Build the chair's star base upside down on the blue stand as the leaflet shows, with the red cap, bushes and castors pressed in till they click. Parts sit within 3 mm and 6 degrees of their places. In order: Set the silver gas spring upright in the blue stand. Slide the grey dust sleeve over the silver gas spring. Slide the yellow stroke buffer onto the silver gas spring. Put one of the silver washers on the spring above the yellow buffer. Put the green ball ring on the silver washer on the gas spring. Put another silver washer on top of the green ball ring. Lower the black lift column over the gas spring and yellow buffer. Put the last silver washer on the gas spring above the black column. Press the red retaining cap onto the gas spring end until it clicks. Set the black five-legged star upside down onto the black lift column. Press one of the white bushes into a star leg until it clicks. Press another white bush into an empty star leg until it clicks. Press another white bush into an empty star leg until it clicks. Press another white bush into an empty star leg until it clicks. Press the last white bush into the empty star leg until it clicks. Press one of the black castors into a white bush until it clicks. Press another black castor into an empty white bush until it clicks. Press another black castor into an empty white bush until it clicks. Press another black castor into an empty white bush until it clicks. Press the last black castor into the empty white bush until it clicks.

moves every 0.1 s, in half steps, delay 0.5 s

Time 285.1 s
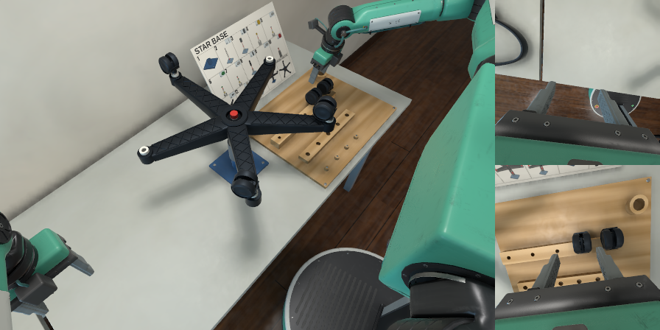C555 R558676465485598516568498573061e655599444 L419628277500600500569500572072e463584196

hold
R501522498
R501546498
R503558499e477510509
R501554498e477506509
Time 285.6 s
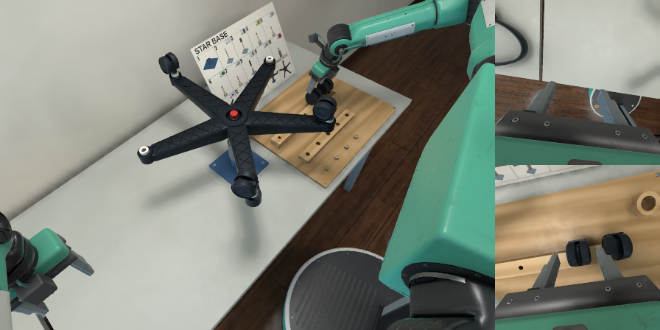C555 R558685467483597518570499572061e654601445 L419628277500600500569500572072e463584196

R501538498502500501500
R502524497
R504512498
hold
hold
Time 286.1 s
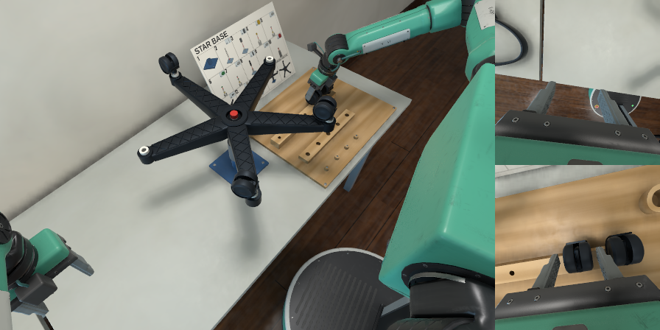C555 R558696467483597518570499572061e650602446 L419628277500600500569500572072e463584196

R500498500500500500460
R500498500500500500460
R501498498500500500460
R501496498500500500490
R501496498500500500490
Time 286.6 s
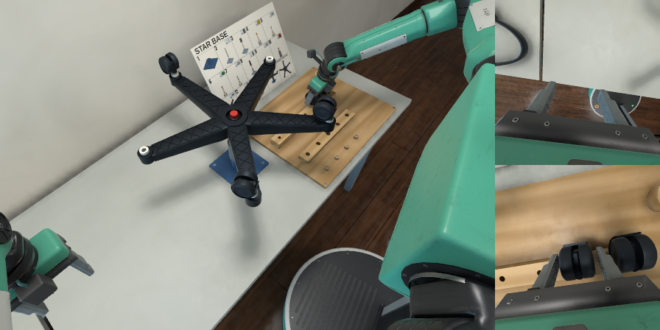C555 R558700466483597519570499572061e649603446 L419628277500600500569500572072e463584196

R501498498500500500490
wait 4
R501484498
R501470498
R501458498
R501452498
R501442498500498500500
R501432498500496500500
